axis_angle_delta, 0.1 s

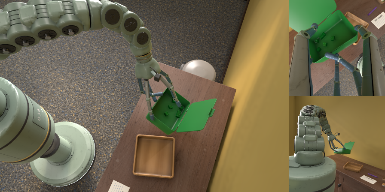R 626 -170 962, 4 -50 -86, -67 63 -40, 81, tips 0 -100 191, 89 -29 193, -17 -23 158, -6 9 192, -90 -29 193. Camera 473 -486 1785, 13 39 -91, 93 -37 -3

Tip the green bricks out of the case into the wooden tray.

position: -4.0 -3.3 2.0; rotation: 0.02 0.92 0.40 10.0; gripper: 7.9; thumb: 0.0 0.0 0.0; index: -2.0 0.7 0.4; middle: 0.0 0.0 0.0; ring: 0.2 -0.3 -0.1; little: 2.0 0.7 0.5
